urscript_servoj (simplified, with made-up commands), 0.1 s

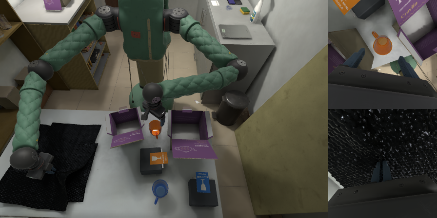R joints 81 36 -84 56 -96 86 -63, 1016 -399 776, 0 0 -100, -99 12 0, 5. L joints 85 39 -78 105 -92 99 27, 763 123 923, -1 0 -100, -61 -79 0, 95. Torso joints 544. Base. Camera 1210 181 1657, -57 -1 -82, -4 100 1
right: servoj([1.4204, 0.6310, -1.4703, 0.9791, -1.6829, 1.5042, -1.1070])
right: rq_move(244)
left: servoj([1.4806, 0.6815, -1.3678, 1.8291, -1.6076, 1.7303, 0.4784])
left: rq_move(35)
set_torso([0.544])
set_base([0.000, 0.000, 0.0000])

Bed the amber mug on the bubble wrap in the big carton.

right: servoj([1.4271, 0.6349, -1.4689, 0.9864, -1.6809, 1.5124, -1.1046])
right: rq_move(255)
left: servoj([1.4353, 0.6837, -1.3895, 1.8328, -1.6546, 1.6890, 0.4753])
set_base([0.000, 0.000, -0.0002])
